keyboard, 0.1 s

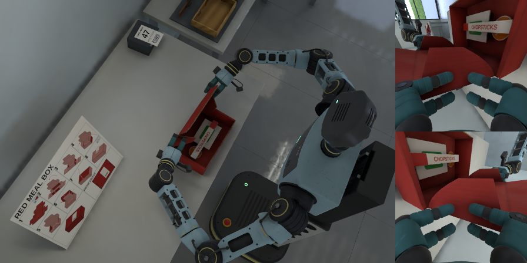R 196 1424 732, -62 45 -64, -19 -88 -44, 20, tips 19 -17 109, 19 19 110, -19 18 109, -19 -17 109. L 78 1424 535, 27 45 85, -29 88 -37, 20, tips 19 17 109, 19 -19 111, -19 -18 109, -19 17 109. Base. Camera 1594, 10 92 37, 99 -11 0

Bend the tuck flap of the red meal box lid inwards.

R> d10 f2 w10 q1 z5 thumb 0 -1 0 ring 0 -1 0 L> a6 r3 s13 k1 e2 j1 z5 thumb 0 1 0 index 0 -1 -1 ring 0 1 0
